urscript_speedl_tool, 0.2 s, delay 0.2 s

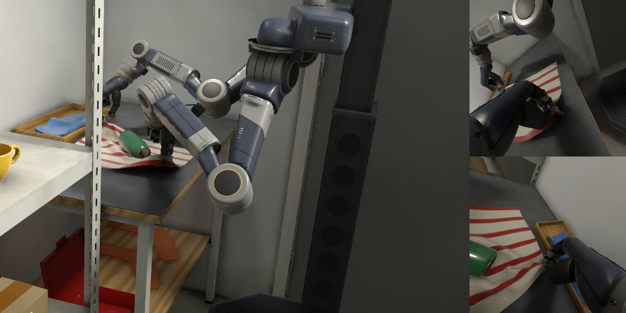R -352 510 1639, 2 100 -8, -92 -1 -40, 0, tips 17 45 121, 23 57 124, 6 55 124, -10 43 56, -22 42 51. L -135 511 1364, 0 100 7, -4 7 -100, 0, tips 16 -43 122, 23 -55 125, 6 -54 124, -10 -43 56, -22 -42 51. Base. Camera 569, 3 34 94, 99 -10 0

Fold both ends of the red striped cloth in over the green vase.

speedl(in_tool([0.001, 0.002, -0.004, 0.00, 0.00, 0.00]), a=5) # right
rq_move(254) # right
set_thumb([0.001, 0.007, -0.003]) # right
set_index([0.001, -0.008, -0.003]) # right
set_middle([0.000, 0.000, 0.000]) # right
set_ring([0.000, 0.000, 0.000]) # right
set_little([0.000, 0.000, 0.000]) # right
speedl(in_tool([-0.003, -0.006, -0.001, 0.03, 0.00, -0.02]), a=5) # left
rq_move(255) # left
set_thumb([0.000, 0.000, 0.000]) # left
set_index([0.000, 0.005, 0.000]) # left
set_middle([-0.002, 0.005, -0.003]) # left
set_ring([0.000, 0.000, 0.000]) # left
set_little([0.000, 0.000, 0.000]) # left
set_base([0.000, 0.000, 0.00])
